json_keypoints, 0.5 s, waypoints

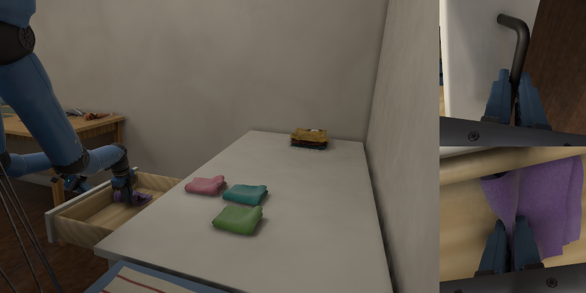R 493 142 706, 21 11 -97, 87 43 24, 11. L 377 242 714, 35 -70 -62, -28 55 -79, 12. Base. Camera -40 -989 1287, 65 70 -28, 74 -68 2
{"right": {"points": [467.7, 129.3, 822.6, 479.9, 135.4, 702.4, 507.1, 148.8, 709.9]}, "left": {"points": [335.2, 326.7, 787.9, 372.9, 251.3, 701.1, 381.7, 233.6, 726.1]}, "base": [0.0, 0.0, 0.000]}

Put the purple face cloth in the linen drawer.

{"right": {"points": [472.8, 131.0, 819.9, 474.3, 131.7, 697.7, 514.9, 151.7, 707.0]}, "left": {"points": [333.1, 327.7, 785.2, 371.7, 249.0, 702.6, 377.2, 237.8, 718.2]}, "base": [0.1, -0.2, 0.000]}
